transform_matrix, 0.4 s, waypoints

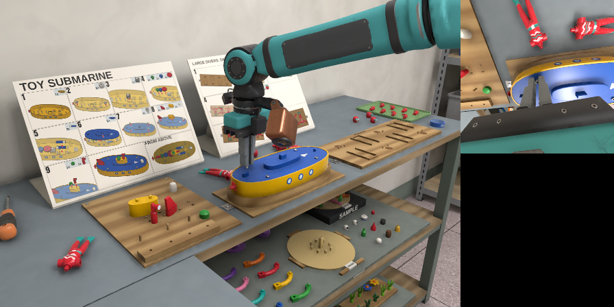R 711 -33 75, 0 1 -100, -21 -98 -1, 7. Base. Camera 255 755 460, 50 -78 -38, -84 -54 -1
matrix: 0.977 -0.215 -0.002 0.711 -0.215 -0.977 0.006 -0.033 -0.003 -0.005 -1.000 0.075; gripper: 0.007
base: 0.000 0.000 0.000

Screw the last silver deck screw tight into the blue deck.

matrix: 0.977 -0.215 -0.002 0.711 -0.215 -0.977 0.003 -0.031 -0.003 -0.002 -1.000 0.073; gripper: 0.000
